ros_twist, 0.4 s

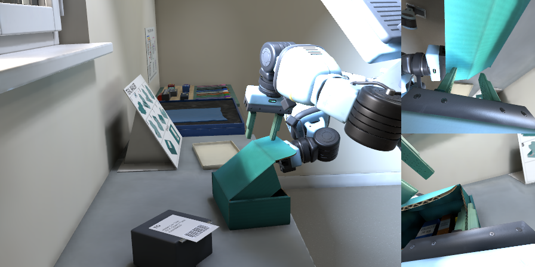R 560 -61 909, 98 2 -17, 2 -100 -5, 2. L 541 -15 997, 15 -32 -94, 99 5 14, 51. Base. Camera 788 1132 1282, -8 -97 -23, -99 9 -4

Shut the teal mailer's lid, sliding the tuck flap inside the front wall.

right_twist: {linear: {x: 0.000, y: 0.000, z: 0.000}, angular: {x: 0.00, y: 0.00, z: 0.00}}
right_gripper: {position: 0.000}
left_twist: {linear: {x: 0.014, y: 0.003, z: -0.072}, angular: {x: 0.01, y: -0.22, z: 0.01}}
left_gripper: {position: 0.052}
cmd_vel: {linear: {x: 0.000, y: 0.000}, angular: {z: 0.000}}
